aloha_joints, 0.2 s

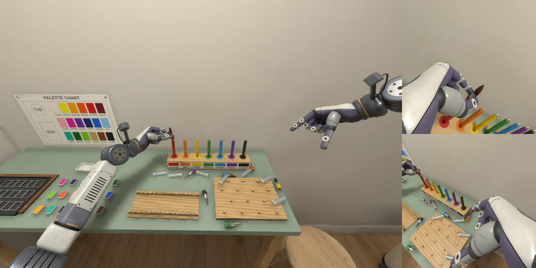R joints 90 65 -75 76 122 -73 7, 586 -330 261, -25 56 -79, 95 31 -9, 72, tips 15 -12 123, 15 106 124, 6 44 74, -10 40 66, -21 39 60. L joints 38 27 -22 83 68 -33 51, 726 139 170, 31 -93 -22, -95 -31 -4, 1, tips 17 -36 124, 16 -58 125, 7 -45 62, -10 -43 56, -22 -41 51. Torso joints 626. Base. Camera 137 1 558, 84 1 -54, 1 -100 0
[0.661, 0.466, -0.384, 1.457, 1.179, -0.584, 0.897, 0.01, 0.017, -0.036, 0.124, 0.016, -0.058, 0.125, 0.007, -0.045, 0.062, -0.010, -0.043, 0.056, -0.022, -0.041, 0.051, 1.579, 1.126, -1.311, 1.329, 2.122, -1.276, 0.123, 0.75, 0.015, -0.012, 0.123, 0.015, 0.106, 0.124, 0.006, 0.044, 0.074, -0.010, 0.040, 0.066, -0.021, 0.039, 0.060, 0.626, 0.000, 0.000, 0.000]

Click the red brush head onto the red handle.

[0.654, 0.461, -0.389, 1.442, 1.193, -0.571, 0.865, 0.00, 0.015, -0.050, 0.119, 0.018, -0.045, 0.120, 0.007, -0.045, 0.062, -0.010, -0.043, 0.056, -0.021, -0.041, 0.051, 1.579, 1.121, -1.311, 1.322, 2.122, -1.278, 0.121, 0.75, 0.015, -0.012, 0.123, 0.015, 0.106, 0.124, 0.006, 0.043, 0.075, -0.010, 0.040, 0.066, -0.021, 0.039, 0.060, 0.626, 0.000, 0.000, 0.000]
